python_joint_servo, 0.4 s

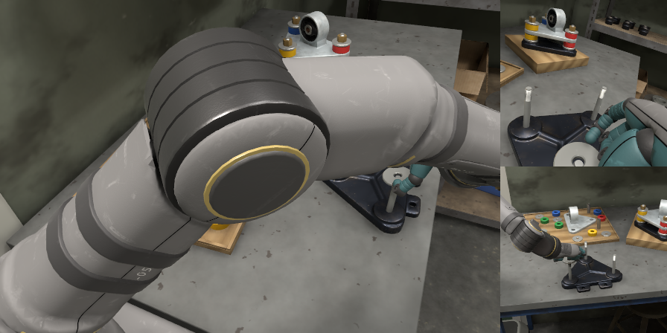R joints 58 39 13 82 44 60 -61, 480 -249 100, 0 50 -87, 100 0 0, 24, tips 13 14 91, 14 63 92, 5 38 54. Torso joints 530. Base. Camera 12 -246 516, 66 34 -67, 41 -91 -6
arm.servo_j([1.010, 0.681, 0.234, 1.438, 0.773, 1.044, -1.062])
arm.gripper.move(0.024)
arm.move_thumb(0.013, 0.014, 0.091)
arm.move_index(0.014, 0.063, 0.092)
arm.move_middle(0.005, 0.038, 0.054)
torso.move(0.530)
base.move(0.000, 0.000, 0.000)

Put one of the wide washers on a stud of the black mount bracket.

arm.servo_j([1.011, 0.714, 0.238, 1.448, 0.781, 1.013, -1.095])
arm.gripper.move(0.009)
arm.move_thumb(0.013, 0.017, 0.090)
arm.move_index(0.014, 0.059, 0.091)
arm.move_middle(0.005, 0.038, 0.053)
